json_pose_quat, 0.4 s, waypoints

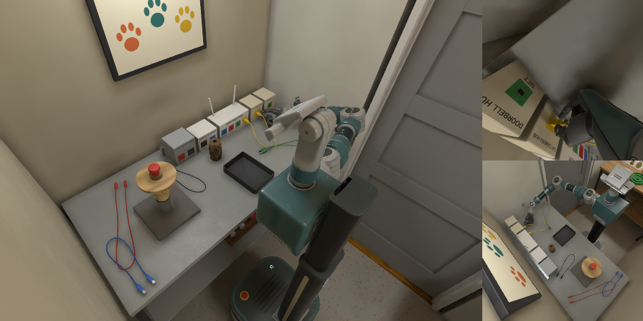R 605 -488 47, 90 44 1, -1 5 -100, 4, tips 15 33 124, 16 61 125, 6 43 69, -10 41 64, -21 39 57. Base. Camera -169 475 961, 48 -50 -73, -70 -71 2
{"arm": {"position": [0.605, -0.488, 0.047], "rotation": [0.610, -0.587, 0.389, -0.362], "gripper": 0.004, "thumb": [0.015, 0.033, 0.124], "index": [0.016, 0.061, 0.125], "middle": [0.006, 0.043, 0.069], "ring": [-0.010, 0.041, 0.064], "little": [-0.021, 0.039, 0.057]}, "base": [0.000, 0.000, 0.000]}

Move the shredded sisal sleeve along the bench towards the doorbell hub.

{"arm": {"position": [0.593, -0.492, 0.064], "rotation": [0.646, -0.631, 0.318, -0.289], "gripper": 0.014, "thumb": [0.015, 0.026, 0.124], "index": [0.015, 0.067, 0.126], "middle": [0.006, 0.043, 0.072], "ring": [-0.010, 0.040, 0.066], "little": [-0.021, 0.039, 0.059]}, "base": [0.000, 0.000, -0.002]}
